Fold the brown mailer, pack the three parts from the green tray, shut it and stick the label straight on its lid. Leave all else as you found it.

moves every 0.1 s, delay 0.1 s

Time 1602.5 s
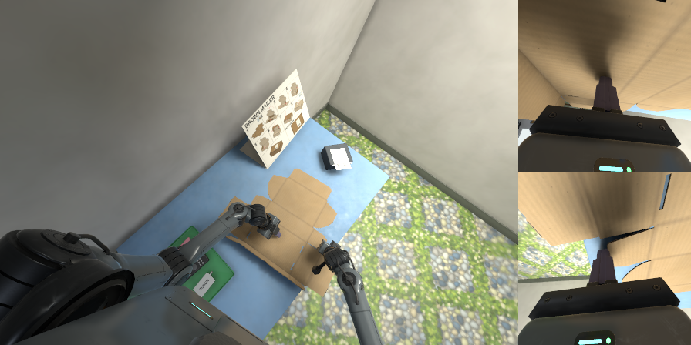C568 R574741253517596520420501560000e570643164 L520742267545585471556498583000e436652238

R492488502
R491488503
R490490503500500501500e501500500
R489491504499499502500
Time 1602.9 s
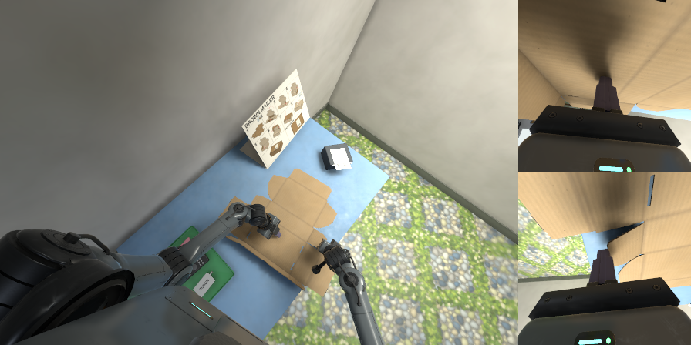C569 R576735251517597520421501561000e572642160 L523741264545585471557498582000e439651236

R488491505498498503500
R486492507496497504500
R484493508493496505500
R482495509492497506500
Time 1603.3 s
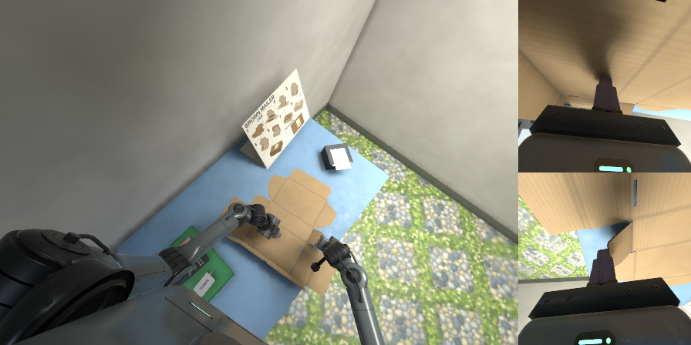C568 R569731257513598517419501558000e567645165 L520742267545585471556498583000e436652238

R482497509492499506500
R482498510491500506500 L494513495
R482500510491500506500
R482502510495500504500
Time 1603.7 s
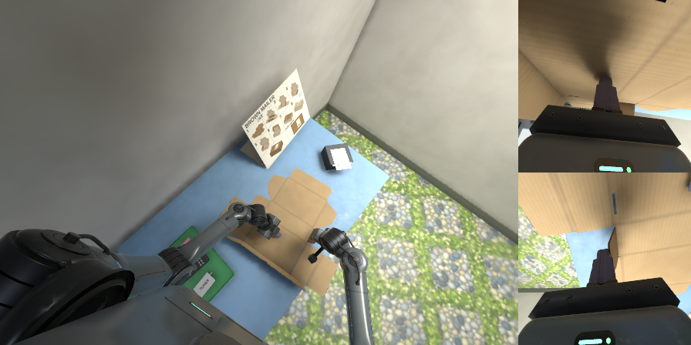C568 R562729261504600504417501556000e556650176 L521742267545584471556498583000e436652238

R483504508
R485507507 L493513495
R486509507
R488511506 L493513496
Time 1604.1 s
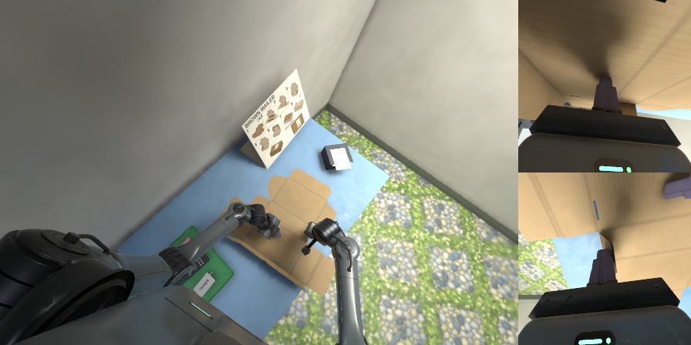C568 R555731266501600500417500556000e552651183 L521742267545584471556498583000e436652238

R489512505
R490513504 L492513496
R492514503
R494514502
